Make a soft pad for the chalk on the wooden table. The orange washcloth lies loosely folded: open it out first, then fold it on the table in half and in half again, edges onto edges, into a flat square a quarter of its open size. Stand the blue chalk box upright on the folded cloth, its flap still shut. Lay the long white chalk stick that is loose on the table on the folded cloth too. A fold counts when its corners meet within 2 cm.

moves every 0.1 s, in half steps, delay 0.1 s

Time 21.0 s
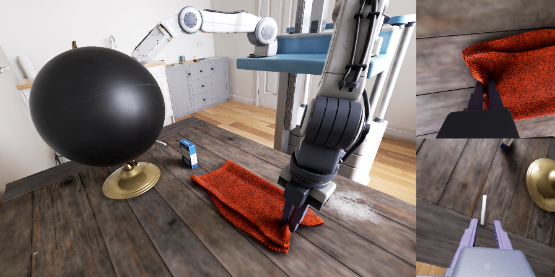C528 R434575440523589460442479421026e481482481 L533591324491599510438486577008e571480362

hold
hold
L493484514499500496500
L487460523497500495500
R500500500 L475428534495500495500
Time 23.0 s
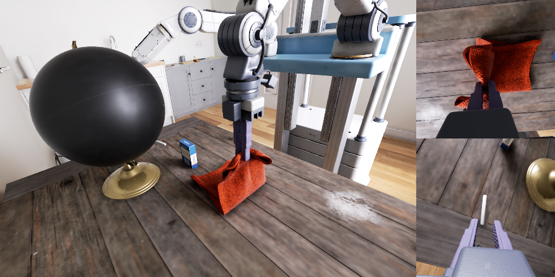C528 R434575440523589460442479421026e481482481 L513562349500600500437500578008e561457385

hold
hold
hold
hold
L490510519500502498500
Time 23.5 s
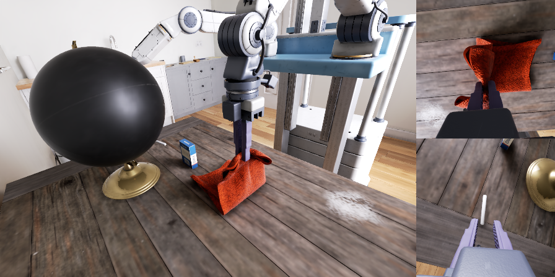C528 R434575440523589460442479421026e481482481 L513562349500600500437500578008e561457385

L476522538
L460536560500504500500
L452544570500506500500
L452552570
L457554563500504500500
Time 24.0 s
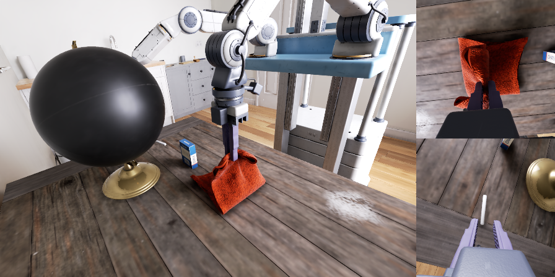C528 R434575440523589460442479421026e481482481 L504570361501600500439500580008e554462390

L463556553
L469554544
L473554537
L477548528
L486532518
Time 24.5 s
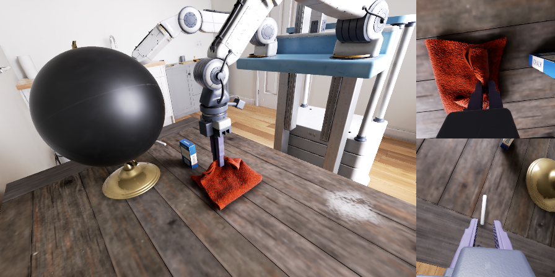C528 R434575440523589460442479421026e481482481 L497582371500600500440500580008e547471394

L494514508500500500522
L498498502
L500488500500500500519
L502472500
L503456497500500500505
